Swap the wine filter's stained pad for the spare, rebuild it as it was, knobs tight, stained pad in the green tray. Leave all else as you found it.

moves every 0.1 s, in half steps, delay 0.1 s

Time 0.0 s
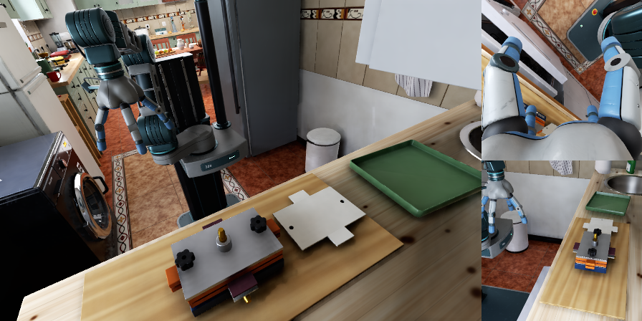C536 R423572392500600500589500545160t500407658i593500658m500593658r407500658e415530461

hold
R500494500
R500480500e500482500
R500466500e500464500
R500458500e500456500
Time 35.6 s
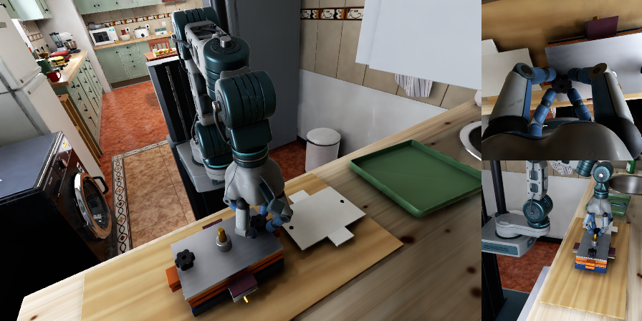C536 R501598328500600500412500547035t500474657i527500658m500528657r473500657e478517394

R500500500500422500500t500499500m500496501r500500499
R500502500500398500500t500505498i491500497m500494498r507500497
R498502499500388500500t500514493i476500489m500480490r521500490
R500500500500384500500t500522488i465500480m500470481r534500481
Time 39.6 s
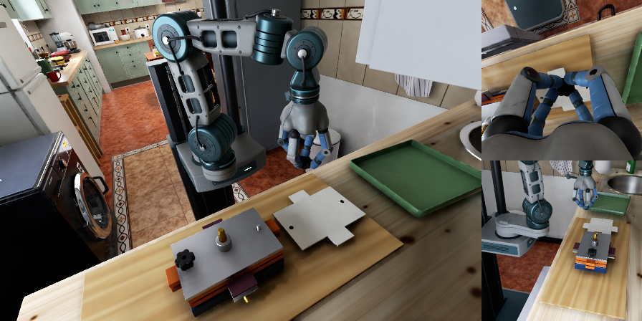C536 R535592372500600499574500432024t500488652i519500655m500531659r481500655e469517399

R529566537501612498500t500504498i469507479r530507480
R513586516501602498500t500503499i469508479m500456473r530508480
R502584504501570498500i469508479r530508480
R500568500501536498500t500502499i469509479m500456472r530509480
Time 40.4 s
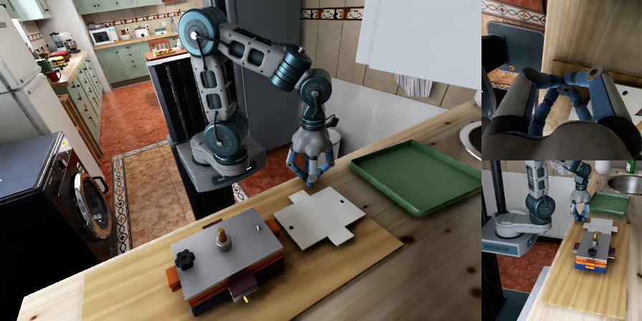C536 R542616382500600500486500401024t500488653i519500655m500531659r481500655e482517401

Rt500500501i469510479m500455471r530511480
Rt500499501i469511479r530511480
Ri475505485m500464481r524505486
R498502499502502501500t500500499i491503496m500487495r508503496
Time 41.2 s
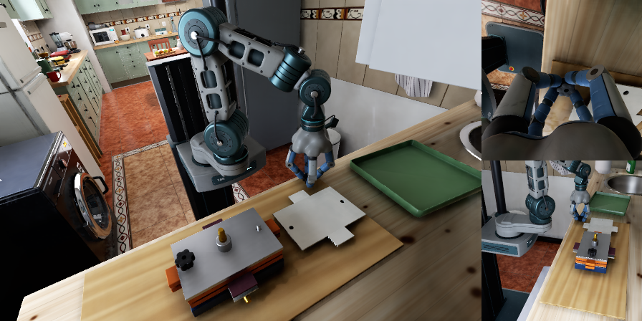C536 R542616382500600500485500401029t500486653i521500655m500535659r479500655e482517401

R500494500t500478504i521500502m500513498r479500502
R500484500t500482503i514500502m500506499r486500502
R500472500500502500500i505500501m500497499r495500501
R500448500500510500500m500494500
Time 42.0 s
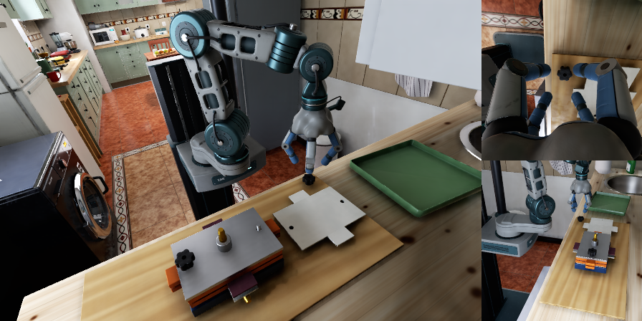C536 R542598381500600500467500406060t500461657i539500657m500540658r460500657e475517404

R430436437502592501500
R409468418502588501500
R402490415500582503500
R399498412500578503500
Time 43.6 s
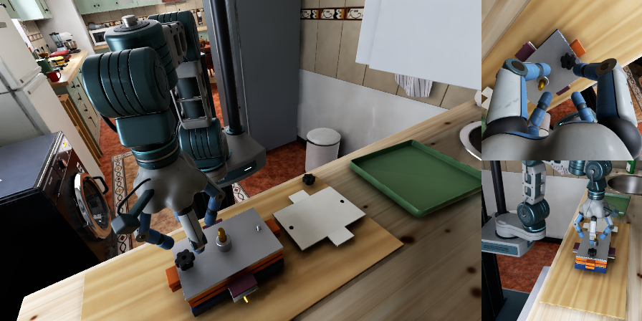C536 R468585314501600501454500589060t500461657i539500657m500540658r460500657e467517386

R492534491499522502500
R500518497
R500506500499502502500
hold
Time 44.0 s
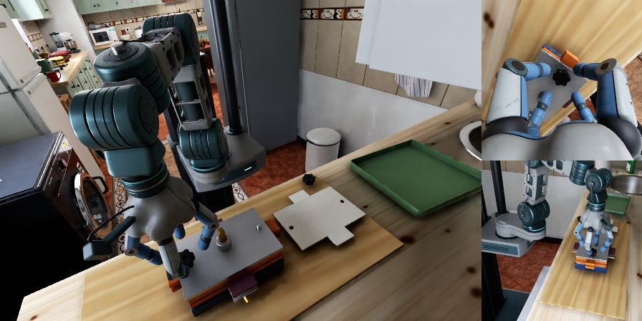C536 R465592311501600500474500597060t500461657i539500657m500540658r460500657e467518382

hold
R500512500t500504500i495500500m500495500r505500500
R500524500
R500530500500502500500t500504500i495500500m500495500
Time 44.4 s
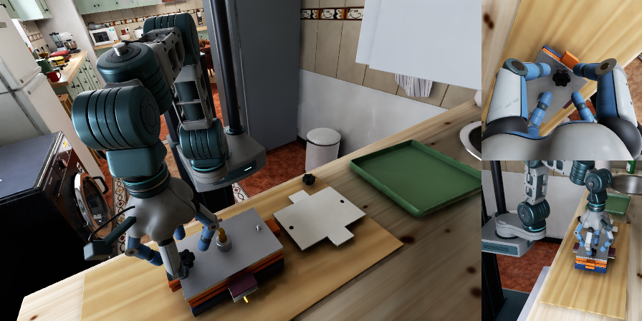C536 R465593311500600500474500597059t500461657i539500657m500539658r461500657e467518382

R500526500t500504500i495500500m500495500r505500500
R500516500t500504500
Rt500505498i491500497m500490497r509500497
Rt500502500i499500500m500499500r501500500
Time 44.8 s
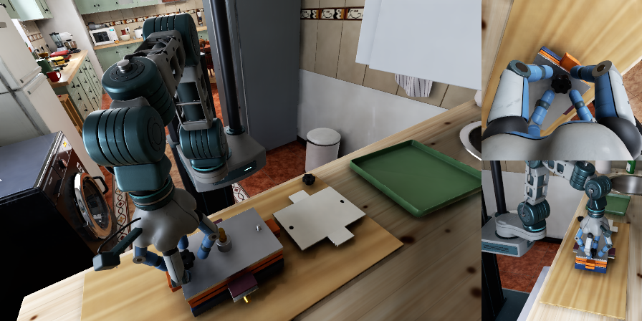C536 R465599311500600500475500597047t500467657i532500657m500533658r467500657e468518381

Rt500505499i491500497m500490497r509500497
Rt500498501i501500501m500501501r498500501
Rt500499501i503500501m500503501r497500501
Rm500506502r495500502e524502499
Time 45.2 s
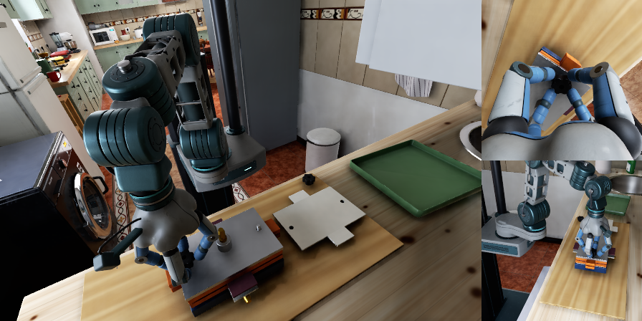C536 R465599311500600500475500597036t500471656i526500656m500526656r473500656e468518381

Rm500504501e538502498
Re538504498
Re534504497
R500500500e534506497
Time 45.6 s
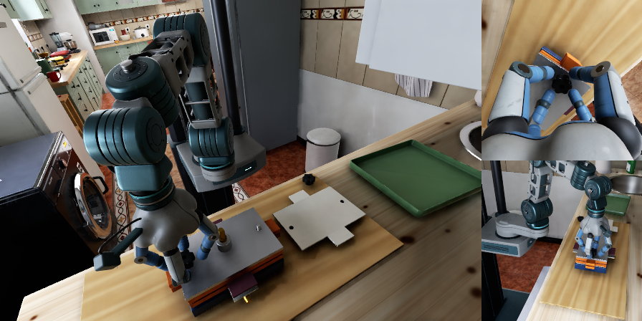C536 R465599311500600500475500597044t500469657i531500657m500531658r468500657e473518380

Re532506495
Re529508496
Re527510496
Re524512496
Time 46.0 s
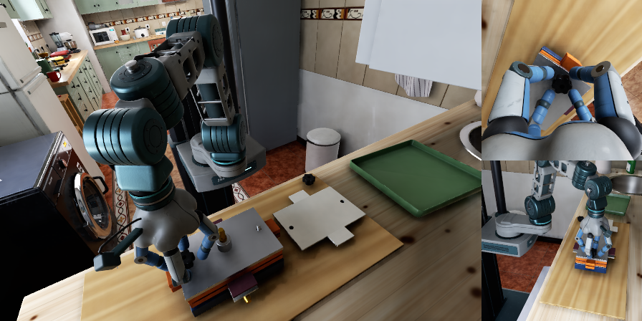C536 R465599311500600500475500597044t500469657i531500657m500532658r468500658e480520380

Re521512496
Re520514498
Re517516498
Re514518499
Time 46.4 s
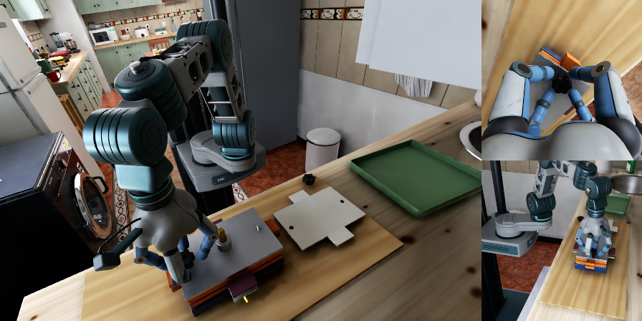C536 R465599311500600500475500597044t500469657i531500657m500532658r468500658e484522379

Re514522501
Re511524499
Re508526499
Re507528501
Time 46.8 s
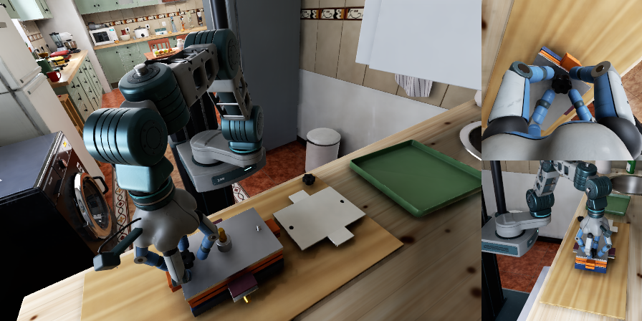C536 R465598311500600500475500597044t500469657i531500657m500532658r468500658e487527379

Re506532499
Re504530501
hold
hold
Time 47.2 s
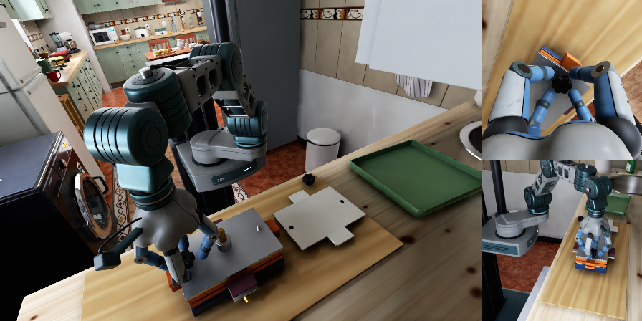C536 R465598311500600500475500597044t500469657i531500657m500532658r468500658e488533379

R498500499500498500500t500502500i498500500m500497500r503500500
Rt500505500i496500500m500495500r505500500
Rt500505500m500495500r505500500e499544502
R500500500500496500500t500505500i496500500m500495500r505500500
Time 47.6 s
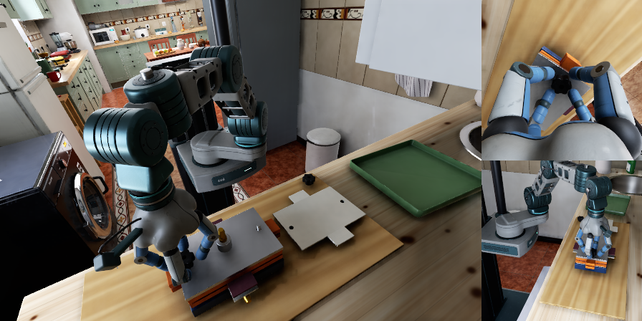C536 R465599310500600500474500596040t500471657i530500657m500530658r470500658e488534379

R500500500500478500500t500505500i496500500m500495500r505500500
R500500500500454500500t500505500i496500500m500495500r502500500
R500500500500424500500t500501500i501500500m500497500r500500499
R500500500500398500500t500508496i487500494m500486494r515500493
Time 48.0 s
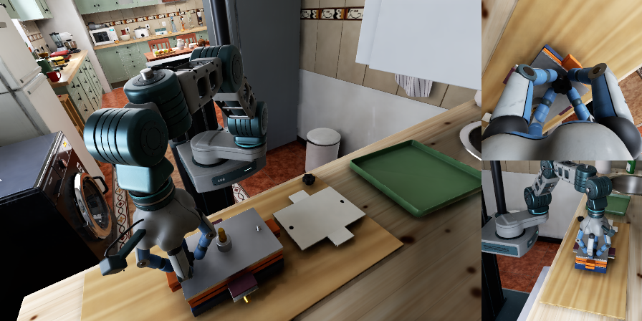C536 R465599310500600500458500591030t500476658i526500658m500525658r473500658e488533379

R500500500500386500500t500517491i473500486m500473485r529500485
R500500500500386500500t500523486i464500478m500465477r538500477
R500498500500386500500t500522487
R500498500500384500500t500521488
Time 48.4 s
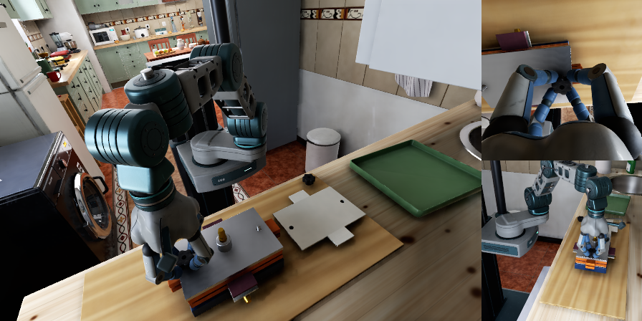C536 R465599311500600500406500534025t500478656i525500657m500522657r475500657e488533379

R500498500500384500500
R498498499500386500500
R498498499501386498500
R498498499501386498500
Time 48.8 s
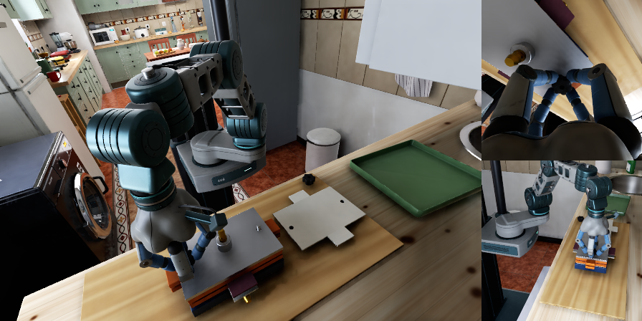C536 R465599311500600500413500452024t500479656i525500657m500522657r475500657e488531379

R500498500500384500500
R500498500498384499500
R498498499500386500500
R500498497500386500500
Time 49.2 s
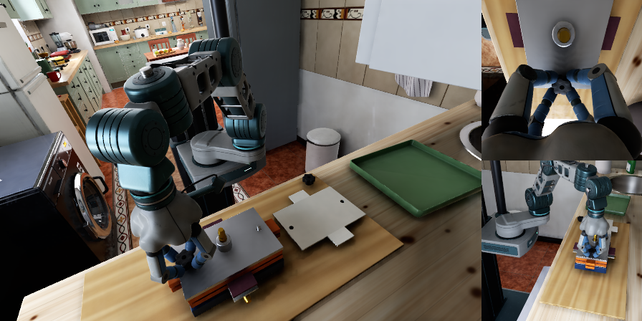C536 R465599311500600500479500402024t500479656i525500657m500522657r475500657e488530379

R501498498500386500500
R501498498500384500500
R501498498500384500500
R501498498500386500500
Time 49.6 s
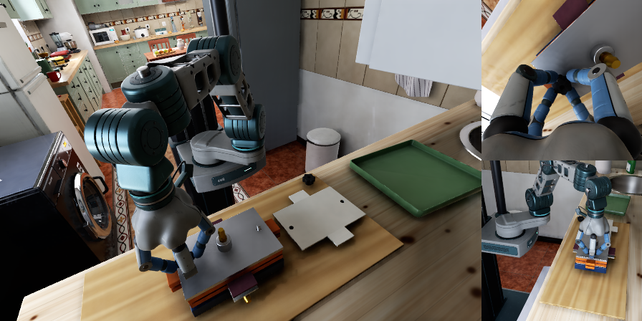C536 R465599311500600500559500419024t500479656i525500657m500522657r475500657e487529379

R501498498502386501500
R501498498500384500500
R501498498500384500500
R501498498499386502500
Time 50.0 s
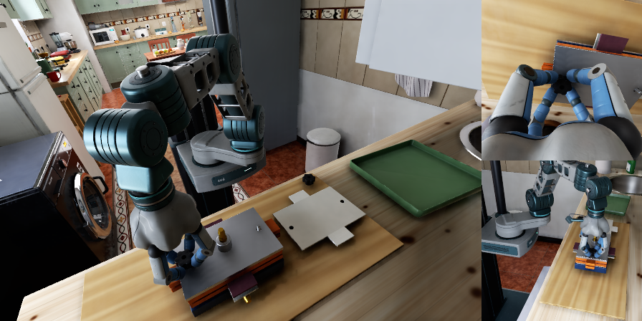C536 R465599311500600500600500491024t500479656i525500657m500522657r475500657e487528379

R500498500499386502500
R500498500500384500500
R500498500500384500500
R500498500500386500500
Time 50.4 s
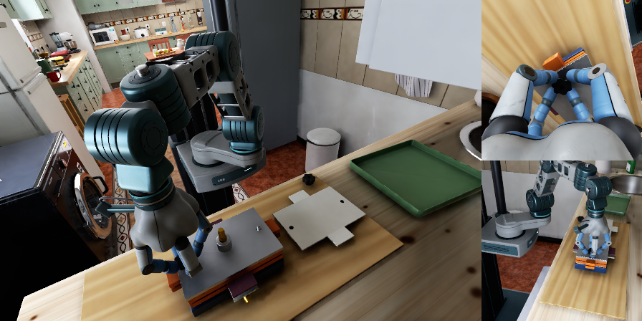C536 R465599310500600500572500569024t500479656i525500657m500522657r475500657e487527379

R500498500500386500500
R502498501499384504500t500520489i465500478e422612431
R500498503495370506500e423572442
R489504517495354506500t500521488i466500479e437540454
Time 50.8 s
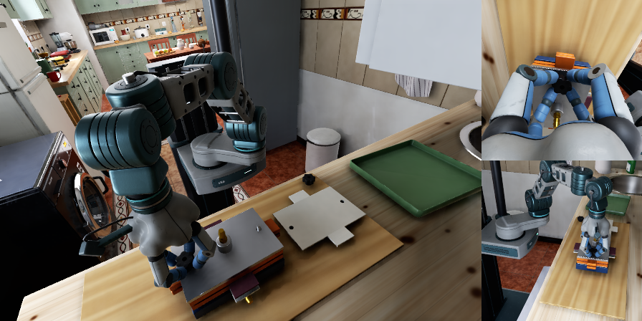C536 R466598309503600501518499598024t500479656i525500657m500522657r476500657e483537376

R478506526497386503500e458524473
R484498523502450501500e482498493
hold
hold
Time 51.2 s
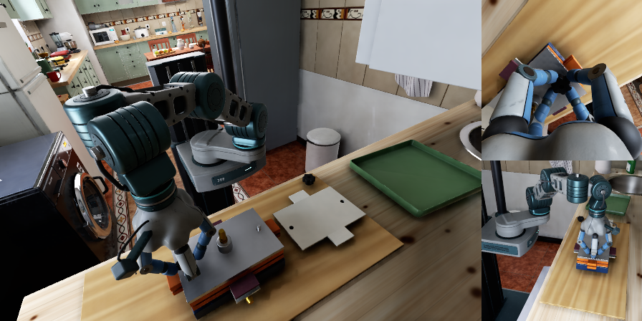C536 R466599310500600499447501585024t500478656i525500657m500521656r476500657e476543370

R496498507t500517492i473500486m500475486r528500485
R496498507503506500500t500506497i490500496m500491496r510500496
R496498507502522501500t500499500i501500500m500501500r499500500
R496498507502542501500t500497500i503500500m500503500r497500500
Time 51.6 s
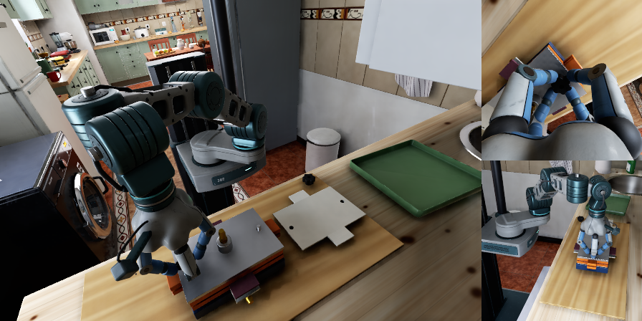C536 R466598310500600500447501585025t500477656i525500657m500521657r475500657e476542370

R496498507500574500500t500496500i505500500m500505500r495500500
R496500505500604500500t500495500i506500500m500509500r494500500
R496500502500616500500t500495500i504500500r496500500
R499500502502616501500t500495500i501500500
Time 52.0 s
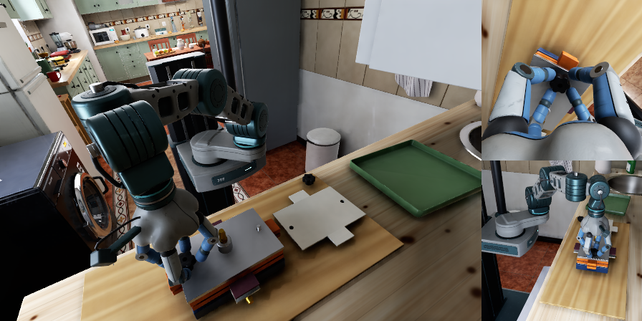C536 R465598310500600500495500600036t500471657i530500657m500526657r470500658e478542373

R500500500502616501500
R500498500500616500500t500500501
R500498500499614502500t500502500
R500498500500614503500t500502500
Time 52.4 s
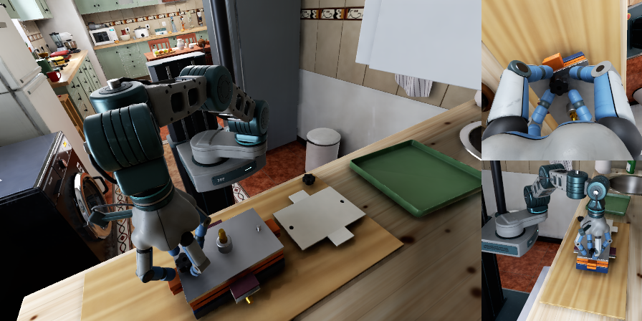C536 R465598310501600500573499569046t500467657i531500657m500531657r468500658e481541376

R500500500502614501500
R500500500500614500500
R501498498499614502500e525502507
R501496498500614503500
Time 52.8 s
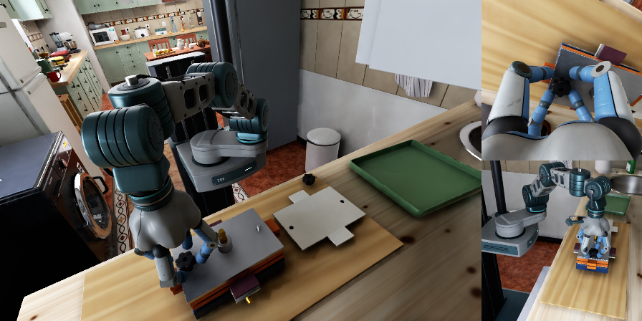C536 R465599311501600500599499490044t500468657i531500657m500532657r468500658e484541378

R503498500502612501500
R500498497500614500500
R500502500499614502500
R500500500499614502500
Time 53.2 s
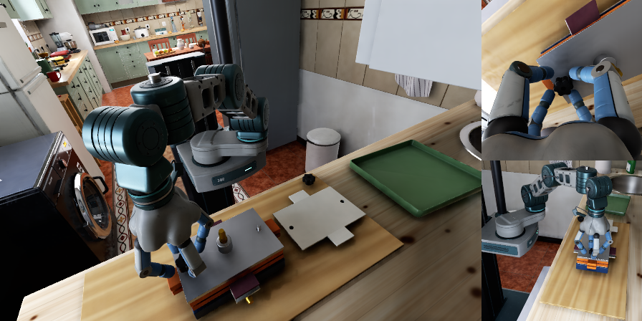C536 R465598310501600500558500419045t500468657i531500657m500532657r468500658e488544378

R498500499500614500500
R498500499500614500500
R500500500502614501500
R500500500502614501500
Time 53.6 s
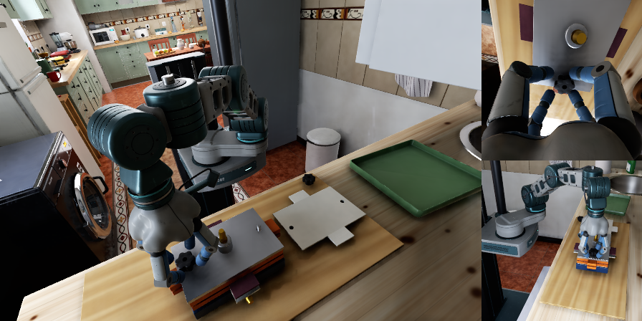C536 R465598310500600500476500403045t500468657i531500657m500532657r468500658e491543375

R500500500500614500500
R500500500500614500500
R500500500500614500500
R497500500502614501500
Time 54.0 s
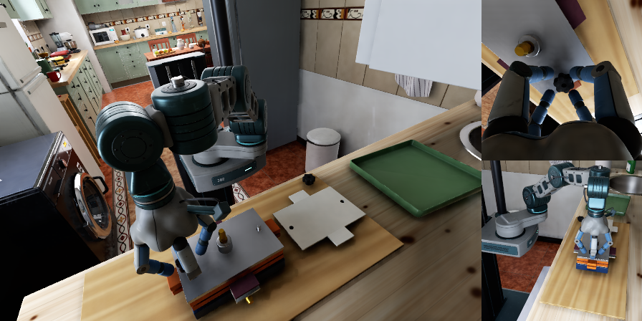C536 R465598310500600499411500454045t500468657i532500657m500532657r468500658e492542371

R500500500501614498500
R500500500501614498500e497500485
R500502500500612500500e501502496
R499500502502614501500e500496497
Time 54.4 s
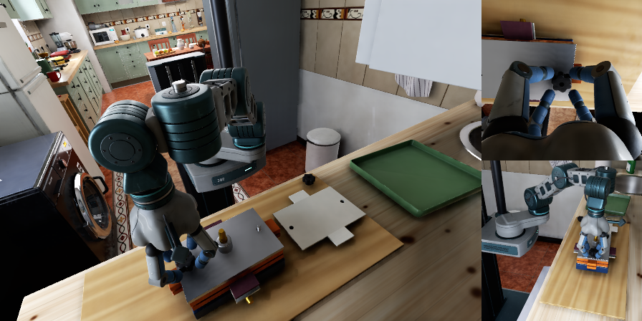C536 R465598310501600500407501537045t500468657i531500657m500532657r468500658e492542366

R500500500500614500500e500498500
R498500499500606500500e500500503
R500498500500568500500
R502500501
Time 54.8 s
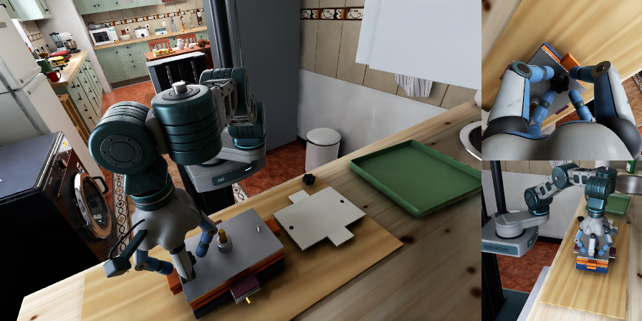C536 R465598310500600500464500593045t500468657i531500657m500532657r468500658e492542366

hold
hold
R501498498500486500500
R502500494500474500500
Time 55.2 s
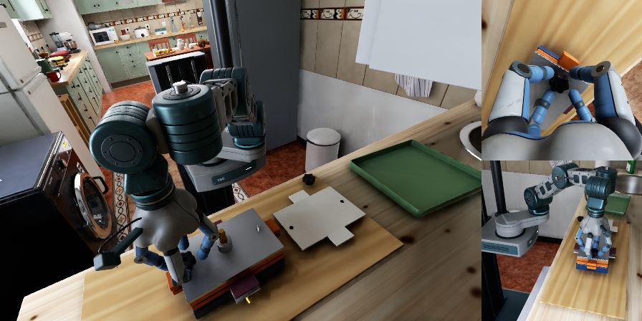C536 R465598311500600500475500597045t500468657i531500657m500532657r468500658e492542366

R502500494500470500500
R501500496500472500500
R500498497500482500500
R501498498
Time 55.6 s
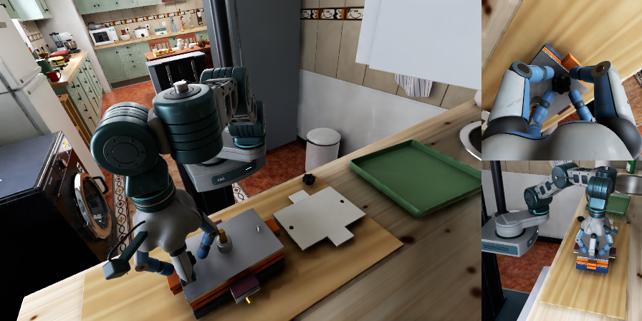C536 R466598309500600500456500590045t500468657i531500657m500532657r468500658e492542367

hold
hold
R500502500500498500500t500505500i496500500m500496500r505500500
hold
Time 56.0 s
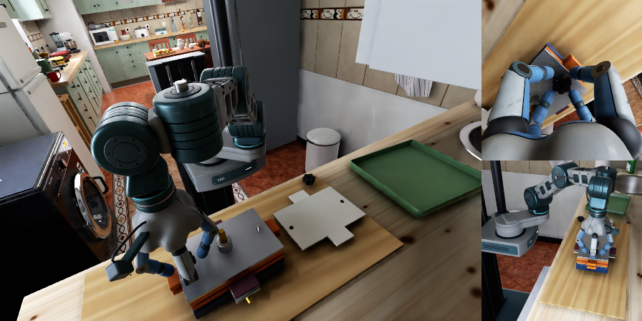C536 R466598309500600500453500588045t500468657i531500657m500532657r468500658e492542367

Rt500505500i496500500r505500500
R500500500500496500500t500505500i496500500m500496500r505500500
R500500500500478500500t500505500i496500500m500496500r505500500
R499500502500454500500t500499500i496500500r505500500
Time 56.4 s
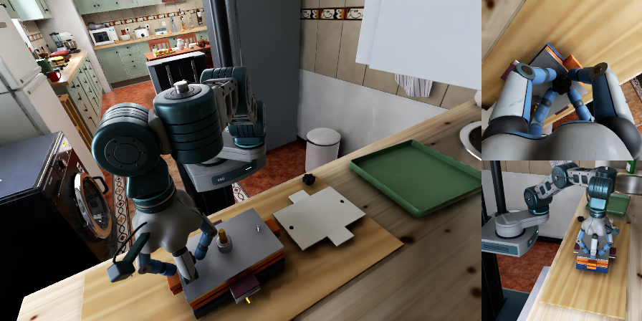C536 R466598309500600500451500587035t500474658i527500657m500528657r474500658e492542367

R499500502498420499500i496500500m500501500r500500499
R499500502498394499500t500503499i499500500m500499500r503500499
R500498500500382500500t500514495i487500494m500486494r515500493
R500498500500380500500t500522490i474500486m500472486r528500485
